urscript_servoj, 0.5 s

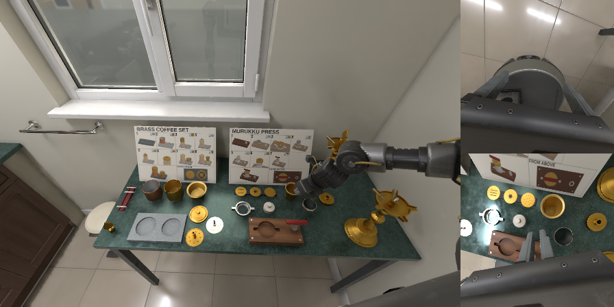R joints 77 62 -107 108 -45 -25 -63, 506 -390 987, 37 7 -93, 18 -98 0, 12. L joints -17 10 -28 26 1 0 -73, 13 312 523, 11 -2 -99, 97 -21 11, 110. Torso joints 922. Base. Camera 129 -19 1622, 71 -16 -69, -22 -98 0
servoj([1.3484, 1.0772, -1.8627, 1.8925, -0.7782, -0.4435, -1.1015]) # right
rq_move(227) # right
servoj([-0.3009, 0.1805, -0.4879, 0.4585, 0.0208, -0.0016, -1.2686]) # left
rq_move(0) # left
set_torso([0.922])
set_base([0.000, 0.000, 0.0000])

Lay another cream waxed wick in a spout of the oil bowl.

servoj([1.3500, 1.0742, -1.8619, 1.8934, -0.7824, -0.4455, -1.0968]) # right
rq_move(228) # right
servoj([-0.2995, 0.1798, -0.4880, 0.4539, 0.0207, 0.0025, -1.2686]) # left
set_base([0.042, 0.006, 0.2809])
